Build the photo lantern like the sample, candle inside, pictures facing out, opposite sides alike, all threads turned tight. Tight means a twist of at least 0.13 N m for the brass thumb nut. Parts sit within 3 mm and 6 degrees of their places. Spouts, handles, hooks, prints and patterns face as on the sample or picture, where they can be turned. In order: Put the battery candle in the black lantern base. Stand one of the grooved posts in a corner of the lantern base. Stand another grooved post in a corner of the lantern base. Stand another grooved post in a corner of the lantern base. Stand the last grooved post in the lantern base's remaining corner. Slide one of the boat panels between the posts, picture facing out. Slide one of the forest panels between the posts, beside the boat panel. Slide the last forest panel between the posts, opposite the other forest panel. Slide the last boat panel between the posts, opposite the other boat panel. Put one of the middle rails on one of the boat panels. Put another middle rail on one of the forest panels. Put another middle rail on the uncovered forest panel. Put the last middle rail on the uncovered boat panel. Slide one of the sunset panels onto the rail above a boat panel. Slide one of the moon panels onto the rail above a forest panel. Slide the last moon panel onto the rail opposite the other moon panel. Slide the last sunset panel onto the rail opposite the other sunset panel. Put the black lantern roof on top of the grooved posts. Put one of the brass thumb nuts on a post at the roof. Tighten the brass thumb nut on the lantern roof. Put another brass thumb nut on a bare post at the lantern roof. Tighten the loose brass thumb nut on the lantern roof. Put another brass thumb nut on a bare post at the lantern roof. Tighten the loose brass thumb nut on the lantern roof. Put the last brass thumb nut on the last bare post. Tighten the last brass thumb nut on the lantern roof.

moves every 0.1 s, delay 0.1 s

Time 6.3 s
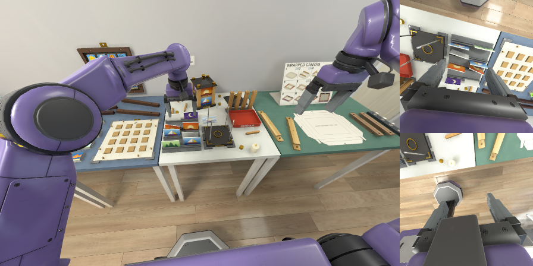C548 R590568334500600500599500512094e623548265 L481595362500600500401500488094e447533285

hold
R500498500 L500498500
R500492500e500492500 L500492500e500492500
R500483500e500484500 L500484500e500483500
R500474500e500475500 L500474500e500475500
R499468499e499470500 L499468499e500472500
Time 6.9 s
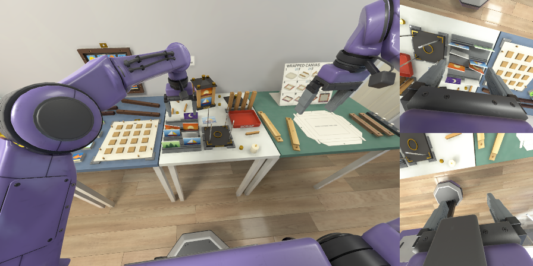C548 R590567334500600500599500512094e623547265 L481594362500600500401500488094e447533285

R499468499e498469500 L499467499e500472499
R499470499e499471500 L499470500e500473500
R500473500e500473500 L500473500e500474500
R501473500e500473500 L500474500e500474500
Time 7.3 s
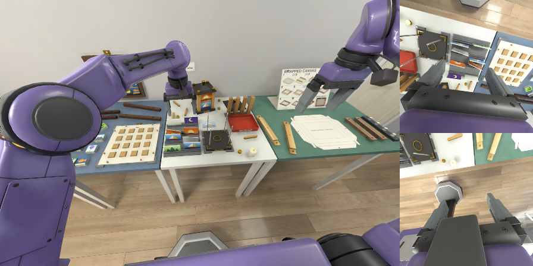C548 R590566334500600500599500512094e623547266 L481593362500600500401500488094e447533285

R501475500e500475500 L500475500e500474500
R500474500e500474500 L500474500e500474500
R499474500e500474500 L500474500e500474500
R499478500e501476500 L500478500e500474500
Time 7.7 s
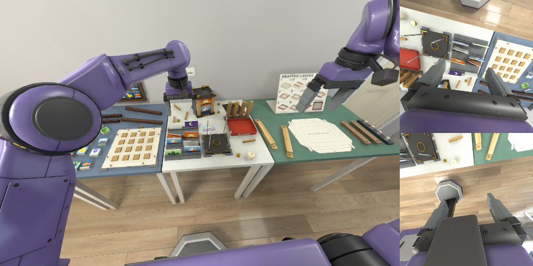C548 R590566334500600500599500512094e623547265 L480593362500600500401500488094e447533285

R500485500e502483500 L500485500e500479500
hold
L500498500
R500500500
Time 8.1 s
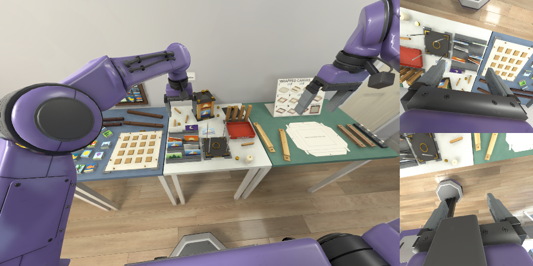C548 R590568334500600500599500512094e623548266 L481595362500600500401500488094e447533286

hold
hold
hold
B500500493
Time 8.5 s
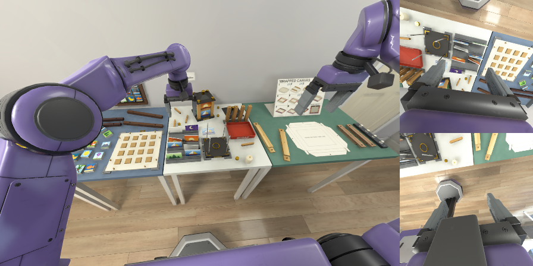C548 R590568334500600500599500512094e623548265 L481595362500600500401500488094e447533285

B500500482
L501500500 B500500467
R502500499 B500500454
R503500498 L503499499 B500500442
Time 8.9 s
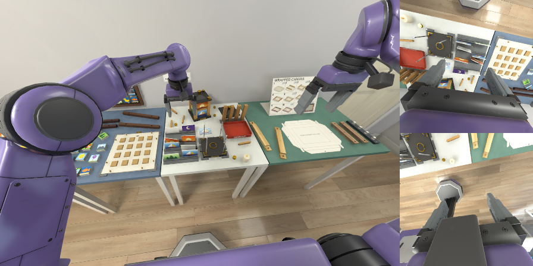C548 R590568334500600500599500512094e624548265 L481595362500600500401500488094e448533285

L503499499 B500500433
B500500426
B500500421
R500499499 B500500419
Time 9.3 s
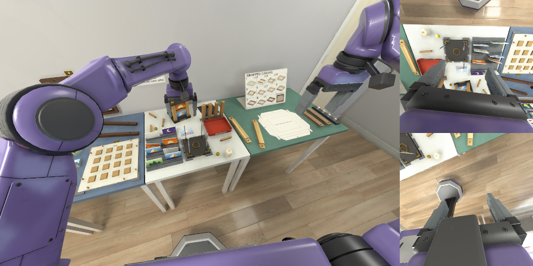C548 R590568334500600500599500512094e623548265 L481595362500600500401500488094e447533285

L500500500 B500500419
B500500421
B500500426
B500500434
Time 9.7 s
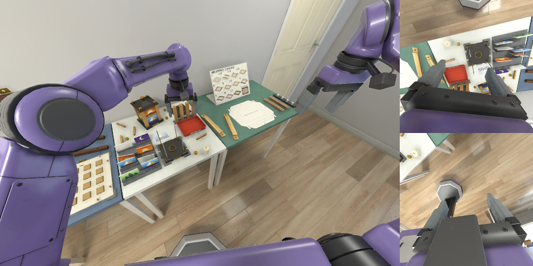C548 R590568334500600500599500512094e623548265 L481595362500600500401500488094e447533286

B500500444
B500500455
R498500501 L498500500 B500500468
R498500501 L497500500 B500500482
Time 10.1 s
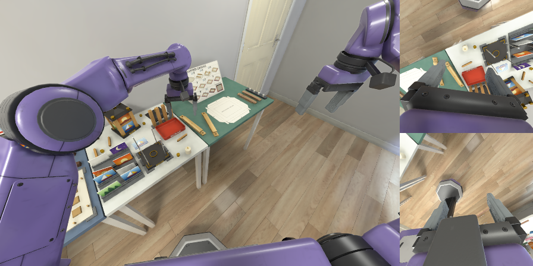C548 R590568334500600500599500512094e623548265 L481595362500600500401500488094e447534286

B502500494
R497499501 L497500500 B511500500
B524500501
B538500500
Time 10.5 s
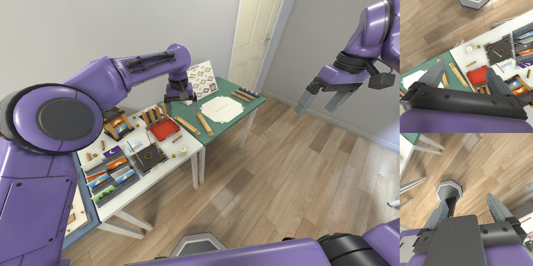C548 R590568334500600500599500512094e623548266 L481595363500600500401500488094e447533287

B549500500
B558500500
B564500500
L499500500 B567500500
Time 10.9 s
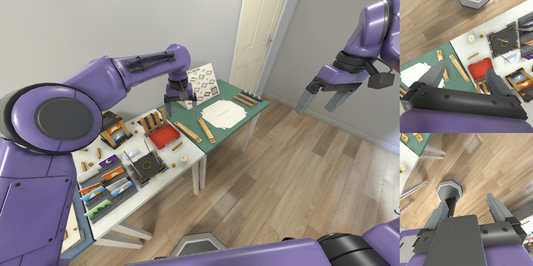C548 R590568334500600500599500512094e623548266 L481595362500600500401500488094e447533286

B567500500
B564500500
B557500500
B548500500
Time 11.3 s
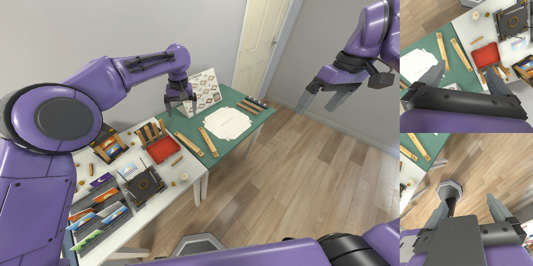C548 R590568334500600500599500512094e623548265 L481595362500600500401500488094e447533285

B537500500
B524500500
B511500501
B502500507
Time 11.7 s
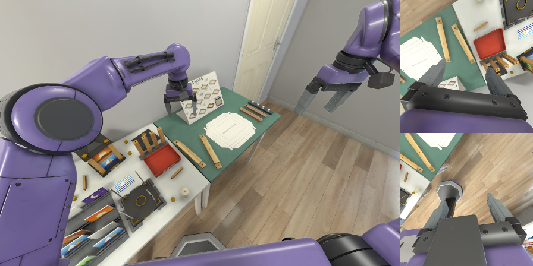C548 R590568334500600499599500512094e623548264 L481595362500600499401500488094e447533284

B499500519
R499499498 B499500533
R497500502 L497500501 B500500547
B500500558
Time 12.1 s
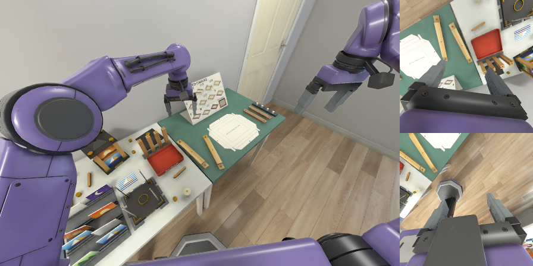C548 R590568334500600500599500512094e622548266 L480594362500600500401500488094e446533286

B500500568
R498499500 L498500499 B500500574
B500500579
B500500580
